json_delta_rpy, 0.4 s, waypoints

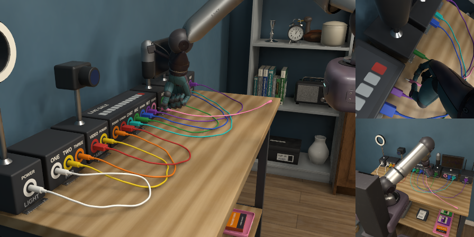R 624 -63 832, 19 46 -87, 0 -88 -47, 0, tips 18 36 106, 21 54 108, 7 46 62, -10 43 55, -22 43 50. Base. Camera 184 998 1196, 33 -89 -32, -94 -35 0

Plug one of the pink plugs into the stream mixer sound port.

{"arm": {"position": {"x": 2.5, "y": -0.1, "z": -1.1}, "rotation": {"roll": -0.1, "pitch": 0.0, "yaw": -0.5}, "thumb": {"thumb_x": 0.6, "thumb_y": 8.1, "thumb_z": -4.1}, "index": {"index_x": 0.0, "index_y": -9.5, "index_z": -5.9}, "middle": {"middle_x": 0.0, "middle_y": -0.4, "middle_z": 0.4}, "ring": {"ring_x": -0.2, "ring_y": -0.2, "ring_z": 0.3}, "little": {"little_x": 0.0, "little_y": -1.0, "little_z": 1.1}}, "base": {"forward": 0.2, "left": 0.0, "turn_left": 0.0}}
